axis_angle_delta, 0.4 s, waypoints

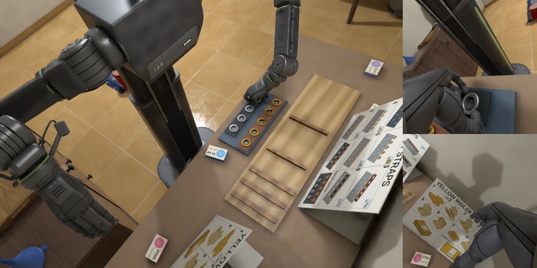R 330 -410 1195, 0 0 -100, 100 0 0, 81, tips 13 -10 103, 18 89 104, 3 90 105, -11 90 102, -24 88 86. L 238 229 799, 0 0 -100, 65 76 0, 22, tips 14 -15 91, 14 -61 92, 5 -38 52, -9 -36 47, -18 -35 42. Base. Camera 653 -321 1690, -46 28 -84, 72 67 -17

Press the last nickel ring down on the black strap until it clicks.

right position: 0.0 0.0 0.0; rotation: -0.38 -0.92 0.07 0.1
left position: 0.0 0.0 0.4; gripper: 2.1; thumb: 0.0 -0.1 0.0; index: 0.0 -0.1 0.0; middle: 0.0 0.0 0.7; ring: 0.0 0.3 0.5; little: 0.0 0.1 0.5
base: 0.0 0.0 0.0
